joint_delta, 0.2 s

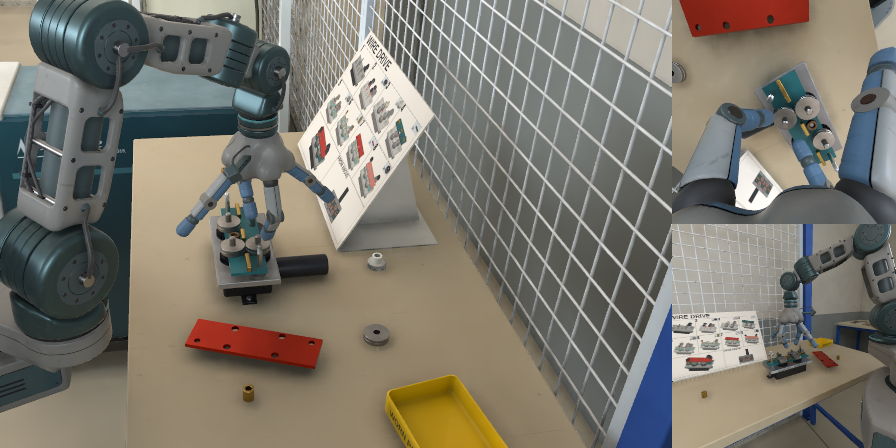R joints 57 -77 12 106 1 61 -66, 489 -16 122, 0 0 -100, 8 100 0, 43, tips 0 -31 158, 124 0 138, 0 31 157, -124 0 138. Torso joints 578. Base. Camera 24 -908 773, 48 69 -54, 84 -54 6

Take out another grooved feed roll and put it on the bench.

R504498525524496450503499t500500500i499500500m500500500r500500500 B500500500
